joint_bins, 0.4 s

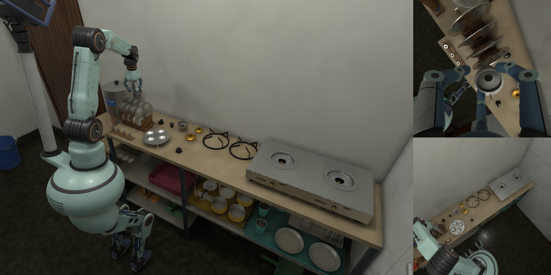R joints -18 13 98 3 55 77, 462 171 282, 8 12 -99, 49 -87 -7, 56, tips 0 -32 145, 33 16 146, -34 17 146. Torso joints 266. Base. Camera -527 -896 917, 71 40 -58, 49 -87 1

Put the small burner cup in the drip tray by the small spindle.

128 128 128 128 128 128 73 128 128 128 128 128 128 128 128 128 128 128 115 128
